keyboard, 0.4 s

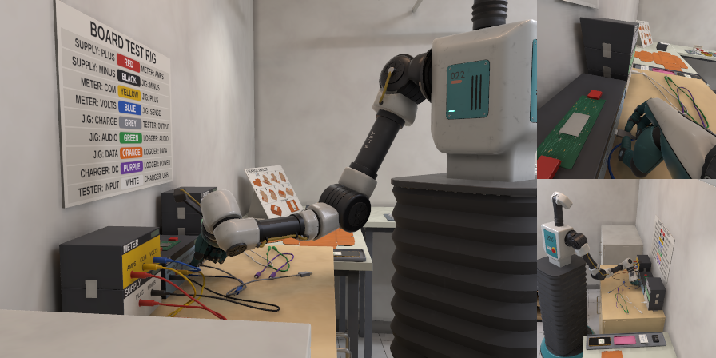R -178 297 1070, -47 86 17, 26 -5 96, 2, tips 16 34 106, 18 57 109, 7 45 63, -10 43 56, -22 42 51. Base. Camera 1198, 0 8 100, 100 1 0

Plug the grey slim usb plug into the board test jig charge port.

> a2 r1 w1 x2
